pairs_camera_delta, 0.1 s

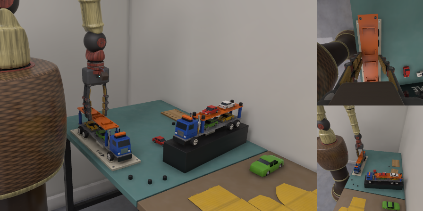R -244 27 1247, -5 94 33, 81 -16 56, 55. Base. Camera 573, 4 -94 -33

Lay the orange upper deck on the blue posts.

position x=+2 y=+3 z=+1 grip=-8 | base forward=+0 left=+0 turn_left=+0.0
